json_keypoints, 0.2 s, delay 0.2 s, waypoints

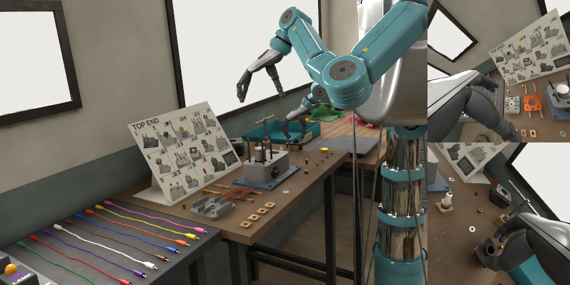R 314 -374 67, 0 0 -100, 97 -26 0, 44, tips 15 17 125, 24 76 126, 6 77 126. L 435 118 329, 0 0 -100, -100 0 0, 96, tips 15 12 123, 21 -106 124, 4 -106 125. Base. Camera 410 1212 498, 16 -95 -26, -99 -14 -10
{"right": {"points": [313.4, -373.8, 187.1, 282.7, -365.4, 67.1, 344.7, -381.9, 67.2], "thumb": [15.2, 17.2, 124.6], "index": [23.9, 76.3, 125.5], "middle": [6.1, 76.6, 125.6]}, "left": {"points": [434.7, 118.1, 448.9, 376.7, 118.1, 328.9, 492.7, 118.1, 328.8], "thumb": [15.2, 12.0, 123.1], "index": [21.2, -105.7, 124.2], "middle": [4.1, -106.2, 125.3]}, "base": [0.0, 0.0, 0.000]}

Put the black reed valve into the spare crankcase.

{"right": {"points": [313.3, -373.4, 170.6, 282.4, -365.5, 50.5, 344.9, -382.0, 50.7], "thumb": [15.0, 17.3, 124.6], "index": [24.1, 76.7, 125.7], "middle": [6.1, 76.6, 125.8]}, "left": {"points": [434.8, 117.9, 449.0, 376.8, 117.8, 329.1, 492.8, 117.8, 329.0]}, "base": [0.1, 0.4, 0.000]}
